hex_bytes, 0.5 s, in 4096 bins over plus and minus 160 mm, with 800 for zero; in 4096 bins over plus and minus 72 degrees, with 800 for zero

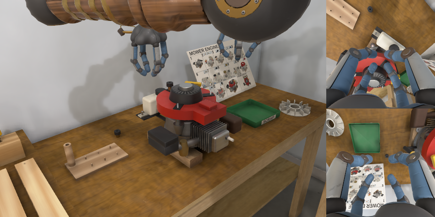R 299 322 1131, 0 100 0, -98 0 19, 65, tips 0 -42 178, 42 0 179, 0 42 179, -42 0 179. L -62 340 1010, 0 100 0, -46 0 89, 34, tips 0 27 179, 27 0 179, 0 -27 179, -26 0 179. Base. Camera 1373, -2 45 89, 100 4 0

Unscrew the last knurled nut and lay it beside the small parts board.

7FF7F67FC800800800AB88008008008008008008008008008008008004E06B37EC805804C0CD27800800800800800800800800800800800800800800800
